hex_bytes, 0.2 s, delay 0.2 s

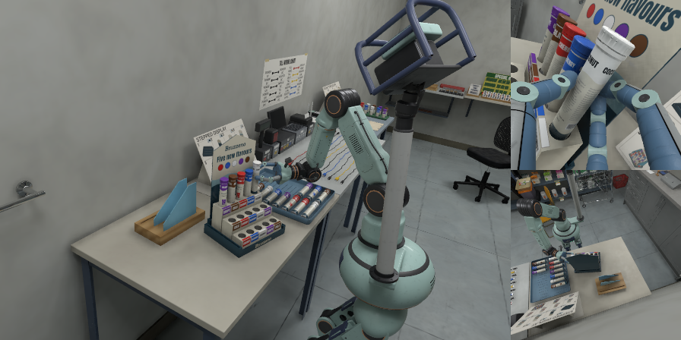R 70 641 1362, -95 0 -32, -32 1 95, 18, tips 0 -30 148, 7 7 147, -7 7 147. Base. Camera 853, 4 41 91, 99 -11 0

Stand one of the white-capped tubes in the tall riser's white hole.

79A8067FB800800800FA4800800800800800800800800800800800800
